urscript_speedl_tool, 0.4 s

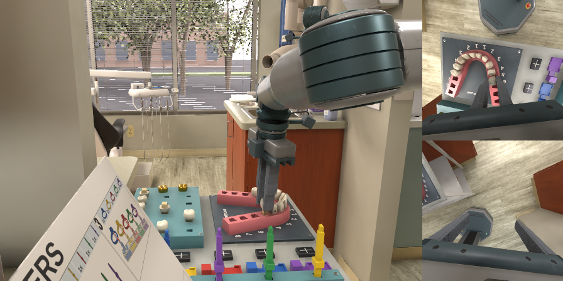R 345 146 1241, 0 100 0, 44 0 90, 128. L 125 340 771, -3 99 10, 36 11 -93, 20. Base. Camera 374, 0 24 97, 100 0 0

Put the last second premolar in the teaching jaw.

speedl(in_tool([0.000, 0.000, 0.000, 0.00, 0.00, 0.00]), a=5) # right
rq_move(0) # right
speedl(in_tool([0.000, 0.002, 0.024, 0.00, 0.00, 0.00]), a=5) # left
rq_move(227) # left
set_base([0.000, 0.000, 0.000])
